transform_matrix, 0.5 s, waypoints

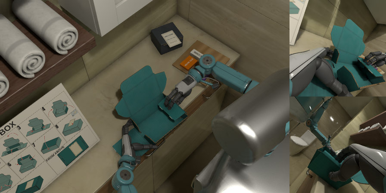R 437 -145 914, 5 65 -76, 5 75 65, 45, tips 15 16 124, 21 76 125, 4 77 125. L 441 18 884, -8 -94 -33, -100 8 0, 96, tips 14 26 114, 21 -126 110, 4 -120 116. Base. Camera 30 366 2010, 40 -35 -84, -71 -71 -4
right matrix: -0.998 0.048 0.046 0.437 0.067 0.755 0.653 -0.145 -0.003 0.654 -0.756 0.914; gripper: 0.045; thumb: 0.015 0.016 0.124; index: 0.021 0.076 0.125; middle: 0.004 0.077 0.125
left matrix: -0.024 -0.996 -0.080 0.441 -0.326 0.084 -0.942 0.018 0.945 0.004 -0.327 0.884; gripper: 0.096; thumb: 0.014 0.026 0.114; index: 0.021 -0.126 0.110; middle: 0.004 -0.120 0.116
base: 0.000 0.000 0.000

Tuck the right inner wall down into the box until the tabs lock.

right matrix: -0.998 0.050 0.045 0.437 0.067 0.755 0.652 -0.145 -0.002 0.654 -0.757 0.913; gripper: 0.025; thumb: 0.016 0.022 0.124; index: 0.021 0.073 0.125; middle: 0.004 0.074 0.126
left matrix: -0.024 -0.997 -0.079 0.440 -0.327 0.083 -0.941 0.019 0.945 0.003 -0.328 0.879; thumb: 0.015 0.024 0.115; index: 0.021 -0.125 0.111
